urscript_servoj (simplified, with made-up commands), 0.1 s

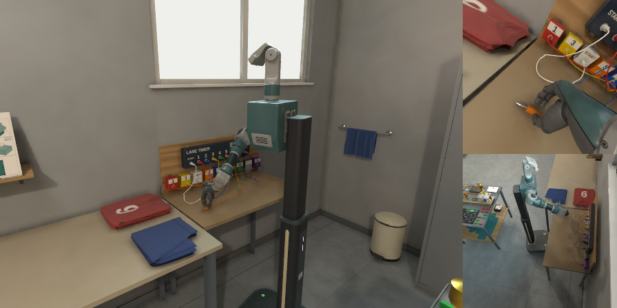R joints 62 12 -125 90 -164 69 -46, 440 44 828, 2 12 -99, 97 -24 -1, 20, tips 15 31 123, 24 66 125, 6 65 124, -10 40 66, -22 40 59. Torso joints 887. Base. Camera -601 1145 1556, 59 -76 -26, -79 -61 0
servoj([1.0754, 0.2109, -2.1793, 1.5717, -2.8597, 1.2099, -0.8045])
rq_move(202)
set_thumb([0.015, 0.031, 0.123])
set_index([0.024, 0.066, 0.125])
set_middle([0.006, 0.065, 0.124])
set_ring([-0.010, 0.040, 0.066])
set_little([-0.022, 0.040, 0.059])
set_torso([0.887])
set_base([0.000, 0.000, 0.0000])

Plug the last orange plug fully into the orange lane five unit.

servoj([1.0800, 0.1773, -2.2285, 1.5222, -2.8562, 1.1627, -0.7740])
rq_move(185)
set_thumb([0.015, 0.026, 0.124])
set_index([0.024, 0.068, 0.126])
set_middle([0.006, 0.068, 0.125])
set_ring([-0.010, 0.040, 0.067])
set_little([-0.021, 0.039, 0.059])
set_torso([0.888])
set_base([0.000, 0.000, 0.0001])
